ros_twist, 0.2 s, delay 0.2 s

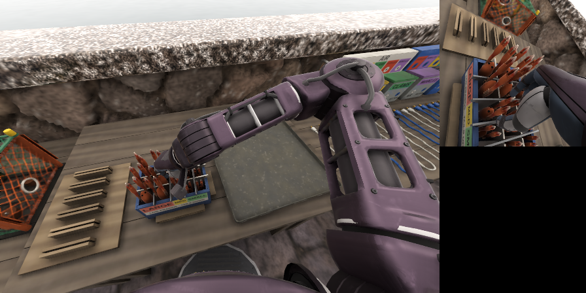R 322 118 159, 0 0 -100, 40 92 0, 23, tips 13 15 105, 12 64 106, 5 36 62, -9 34 55, -19 34 49. Base. Head -1 50. Camera 128 -3 522, 64 -2 -77, -3 -100 0

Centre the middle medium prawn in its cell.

twist: {linear: {x: 0.016, y: -0.011, z: 0.056}, angular: {x: 0.00, y: 0.00, z: 0.00}}
gripper: {position: 0.023}
thumb: {thumb_x: 0.000, thumb_y: 0.000, thumb_z: 0.000}
index: {index_x: 0.000, index_y: 0.000, index_z: 0.000}
middle: {middle_x: 0.000, middle_y: 0.000, middle_z: 0.000}
ring: {ring_x: 0.000, ring_y: 0.000, ring_z: 0.000}
little: {little_x: 0.000, little_y: 0.000, little_z: 0.000}
cmd_vel: {linear: {x: 0.000, y: 0.000}, angular: {z: 0.00}}
head: {pan: 0.00, tilt: 0.00}
